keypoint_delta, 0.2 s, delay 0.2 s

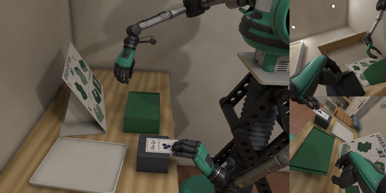R -58 520 1097, 1 99 17, -35 16 -92, 30, tips 15 24 124, 21 69 126, 4 70 125, -13 70 122, -28 72 109. L 137 596 710, -87 15 47, 15 99 -2, 0, tips 15 -42 124, 20 -53 125, 4 -54 126, -13 -55 122, -27 -51 110. Base. Camera 671, 2 49 87, 100 -4 0

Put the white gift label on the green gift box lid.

R500500500498501495501499504t500500500m500500500l500500500 L498492500t501489496i500504499m500505498r500503499l500500500 B500500500
